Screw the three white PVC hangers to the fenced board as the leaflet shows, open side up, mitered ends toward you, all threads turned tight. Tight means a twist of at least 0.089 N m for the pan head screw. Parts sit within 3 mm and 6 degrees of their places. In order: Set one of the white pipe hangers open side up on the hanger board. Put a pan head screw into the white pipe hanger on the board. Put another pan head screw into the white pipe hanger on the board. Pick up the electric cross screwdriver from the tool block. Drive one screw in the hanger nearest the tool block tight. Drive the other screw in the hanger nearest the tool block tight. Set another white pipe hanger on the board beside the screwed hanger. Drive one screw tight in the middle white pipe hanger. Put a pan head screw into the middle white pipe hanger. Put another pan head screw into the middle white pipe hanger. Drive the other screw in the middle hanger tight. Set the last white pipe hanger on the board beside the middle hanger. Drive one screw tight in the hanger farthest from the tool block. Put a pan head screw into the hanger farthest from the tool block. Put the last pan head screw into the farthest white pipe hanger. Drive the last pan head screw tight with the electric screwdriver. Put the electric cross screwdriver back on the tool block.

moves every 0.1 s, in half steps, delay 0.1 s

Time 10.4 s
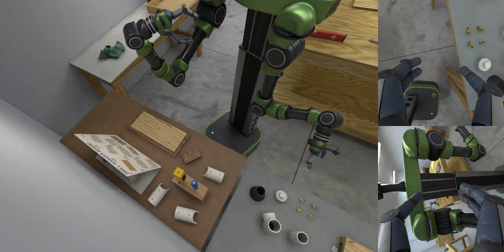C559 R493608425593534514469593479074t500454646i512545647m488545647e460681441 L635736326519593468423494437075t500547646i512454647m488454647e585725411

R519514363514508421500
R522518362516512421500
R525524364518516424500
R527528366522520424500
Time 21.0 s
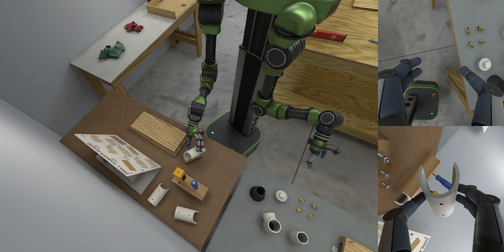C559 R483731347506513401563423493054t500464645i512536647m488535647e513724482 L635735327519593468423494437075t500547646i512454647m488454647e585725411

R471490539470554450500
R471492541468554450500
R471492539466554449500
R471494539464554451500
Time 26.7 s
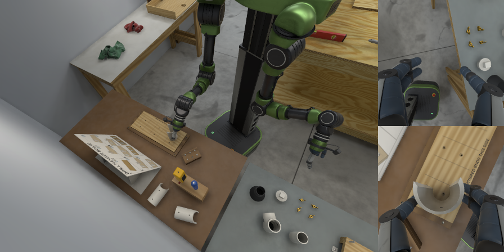C559 R448744384459591503506500600071t500455645i512544647m488544647e506721474 L635735327519593468423494437075t500547646i512454647m488454647e585725411

R490494503496500423500
R490494503496500423500
R489496505496500423500
R487498504496500423500
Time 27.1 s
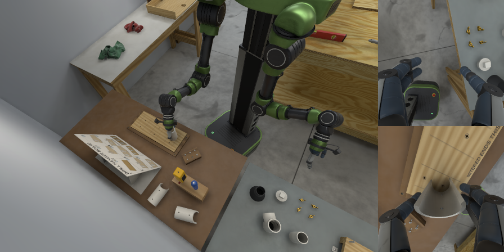C559 R447744384499600501506500600071t500455645i512544647m488544647e496718468 L635735327519593468423494437075t500547646i512454647m488454647e585725411

R487500504496500423500
R489500505496500423500
R490500503496500423500
R490502503496500423500
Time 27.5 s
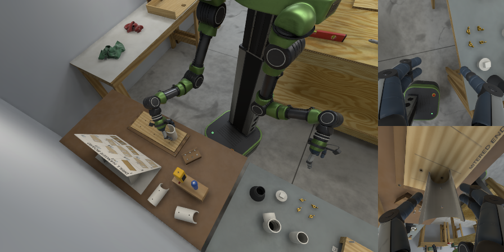C559 R446744385538592498506499600071t500455645i512544647m488544647e484712463 L635735327519593468423494437075t500547646i512454647m488454647e585725411

R490504503496500423500
R492504503495500425500
R494504503495500431500
R495502505495502443500
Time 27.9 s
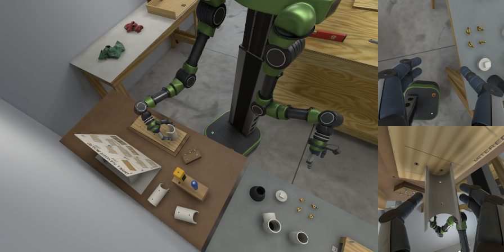C559 R446744384572569496506499600071t500455645i512544647m488544647e472705460 L635735327519593468423494437075t500547646i512454647m488454647e585725411

R498502504498502455500
R498502504498502467500
R500500502499500478500
hold
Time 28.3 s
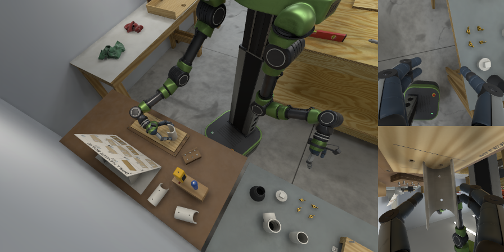C559 R445744385588547495506500600071t500455645i512544647m488544647e464697456 L635735327519593468423494437075t500547646i512454647m488454647e585725411

hold
hold
hold
hold
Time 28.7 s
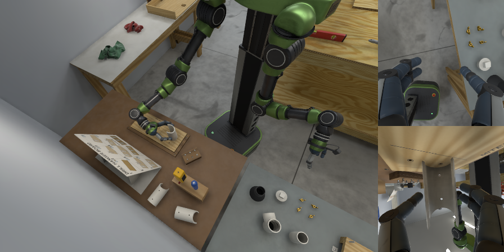C559 R445744385591542495506500600071t500455645i512544647m488544647e461694455 L635735327519593468423494437075t500547646i512454647m488454647e585725411

Rt500505500i500496500m500496500
Rt500512500i500488500m500488500
Rt500512500m500488500
Rt500502500i500499500m500498500
Rt500505499i500496499m500497499
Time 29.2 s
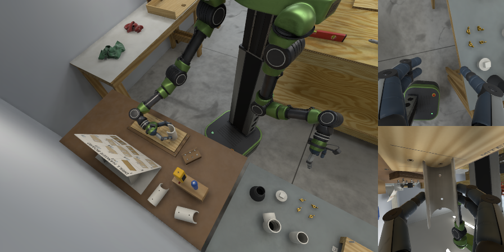C559 R445744385591542495506500600056t500463645i512537647m488536647e461694455 L635735327519593468423494437075t500547646i512454647m488454647e585725411

Rt500511498i500493499m500493499
Rt500513498i500490499m500491499
R502488502t500513498i500489499m500490499
R502476502500500502500i500489498
R503468504495496507500
R505464507490490517500
R507468509482482532500
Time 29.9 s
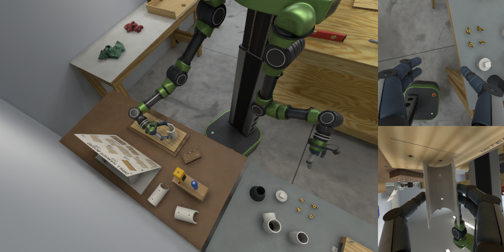C559 R445742385590543495506500600054t500465645i512537647m488536647e462695456 L635735327519593468423494437075t500547646i512454647m488454647e585725411

R509470509476474545500
R513476510473468555500
R515480510470466559500
R515486512468466560500
